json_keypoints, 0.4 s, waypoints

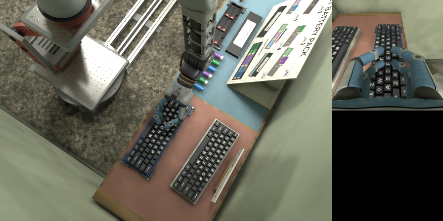R 676 -138 61, 3 -84 -55, -100 -4 0, 15, tips 18 -15 147, 18 15 146, -18 16 147, -18 -16 147. Camera 771 -305 926, -13 23 -97, 84 54 2
{"arm": {"points": [672.5, -37.7, 127.1, 693.8, -137.4, 61.4, 659.1, -138.7, 61.4], "thumb": [18.4, -15.3, 146.5], "index": [18.4, 15.4, 146.4], "middle": [-18.4, 16.2, 146.6], "ring": [-18.4, -15.6, 146.7]}}

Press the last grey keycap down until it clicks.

{"arm": {"points": [673.0, -35.5, 127.6, 686.9, -135.5, 62.0, 666.9, -136.3, 61.9], "thumb": [18.4, -6.5, 146.5], "index": [18.4, 7.1, 146.5], "middle": [-18.4, 7.8, 146.7], "ring": [-18.4, -7.0, 146.7]}}
